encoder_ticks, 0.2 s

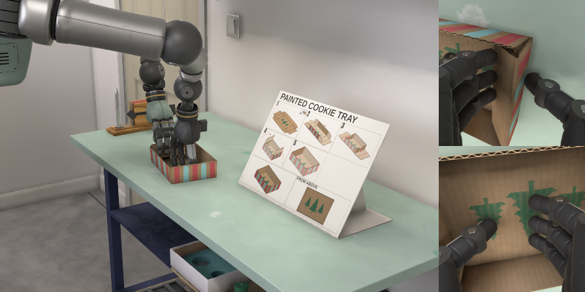R joints 77 24 -101 86 -65 -7 66, 528 -67 22, 2 15 -99, 10 98 15, 31, tips 0 -24 144, 23 25 147, 0 25 147, -23 25 147. L joints 74 31 -98 91 -57 -1 52, 513 51 33, -2 -37 -93, 7 93 -37, 27, tips 0 22 144, 23 -23 146, 0 -23 146, -23 -23 146. Torso joints 725. Base. Camera -143 -1538 628, 44 84 -32, 88 -47 0
2928,2319,898,3028,1309,1966,2804,31,0,-24,144,23,25,147,0,25,147,-23,25,147,2892,2405,937,3082,1404,2038,2640,27,0,22,144,23,-23,146,0,-23,146,-23,-23,146,725,0,0,2048

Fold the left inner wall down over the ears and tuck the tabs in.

2911,2325,893,3018,1337,1967,2782,41,0,-35,148,23,25,146,0,25,147,-23,25,147,2908,2368,924,3069,1363,2011,2669,23,0,20,144,23,-21,146,0,-21,146,-23,-20,146,724,0,0,2048
